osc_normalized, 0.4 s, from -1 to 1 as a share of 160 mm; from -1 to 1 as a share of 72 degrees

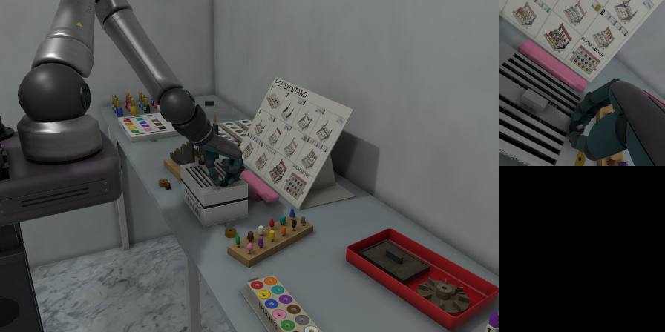R 419 54 115, 0 2 -100, 100 -6 -1, 14, tips 15 31 124, 24 59 126, 6 61 125, -10 42 58, -22 41 52. Base. Camera -23 -860 599, 45 80 -40, 87 -49 1

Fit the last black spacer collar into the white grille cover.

[-0.004, -0.004, -0.003, 0.000, 0.000, 0.000, 0.73, -0.010, -0.051, 0.013, 0.005, 0.027, 0.007, 0.001, 0.023, 0.007, 0.000, 0.000, 0.000, 0.000, 0.000, 0.000, 0.000, 0.000, 0.000]
